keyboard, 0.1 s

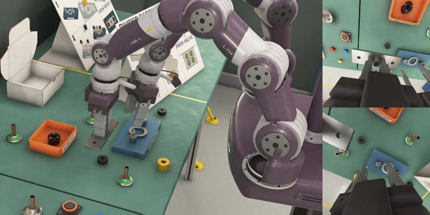R 21 828 1283, -18 98 -2, -38 -5 92, 56. L -58 790 1150, 0 100 0, 27 0 96, 24. Base. Camera 948, 6 52 85, 99 -12 0

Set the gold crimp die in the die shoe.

R> d20 f1 s12 i1 q1 l2 L> x23
